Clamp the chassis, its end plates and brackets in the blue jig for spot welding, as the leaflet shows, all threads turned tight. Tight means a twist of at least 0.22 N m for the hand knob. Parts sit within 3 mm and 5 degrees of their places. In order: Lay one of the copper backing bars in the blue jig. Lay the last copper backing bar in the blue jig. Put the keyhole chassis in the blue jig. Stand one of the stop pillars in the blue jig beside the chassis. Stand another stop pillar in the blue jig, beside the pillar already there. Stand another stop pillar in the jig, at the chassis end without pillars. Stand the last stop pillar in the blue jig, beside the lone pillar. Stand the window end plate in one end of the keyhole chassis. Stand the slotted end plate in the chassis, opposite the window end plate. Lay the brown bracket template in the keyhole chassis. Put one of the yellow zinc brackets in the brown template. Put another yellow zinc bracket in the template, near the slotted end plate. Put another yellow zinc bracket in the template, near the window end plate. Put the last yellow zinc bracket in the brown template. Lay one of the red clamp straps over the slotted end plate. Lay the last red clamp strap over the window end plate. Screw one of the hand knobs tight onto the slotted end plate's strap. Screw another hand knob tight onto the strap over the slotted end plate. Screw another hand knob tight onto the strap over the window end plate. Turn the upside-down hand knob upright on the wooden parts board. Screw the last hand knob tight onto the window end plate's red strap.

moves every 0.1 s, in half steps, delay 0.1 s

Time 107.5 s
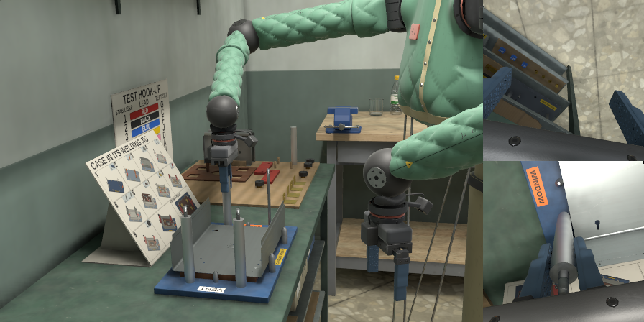C515 R485614618500600501476501403024e503513735 L564625491500600500518500402110e650504426

hold
R501496503500500500500
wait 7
R501498503500500500512
hold
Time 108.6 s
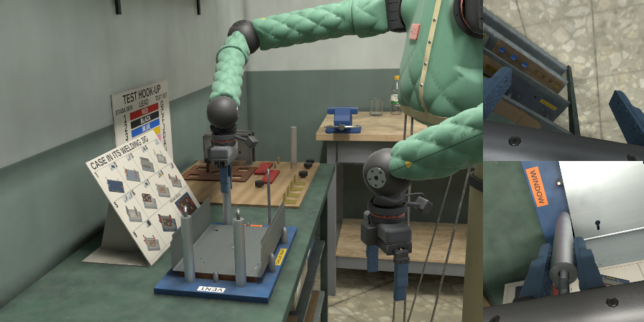C515 R485614618500600500476500403024e503514735 L564625491500600500518500402110e650504426

hold
hold
hold
hold
R504496502
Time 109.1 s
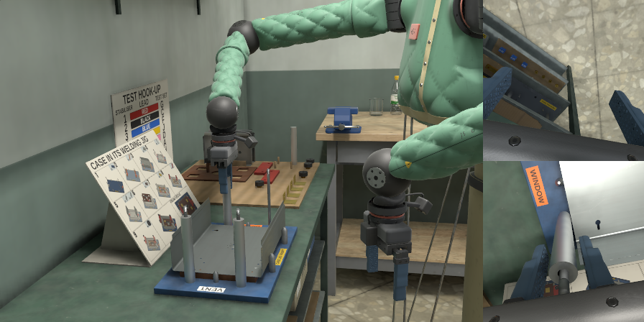C515 R485615618500600501476501403036e503514735 L564625491500600500518500402110e650504426

hold
R504496502
R504496502502500501500
hold
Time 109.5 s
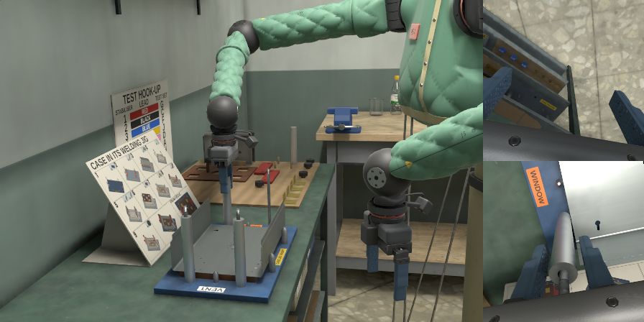C515 R485614618500600501476501403036e503514735 L564625491500600500518500402110e650504426

hold
R501496503
R501478503
R501456503
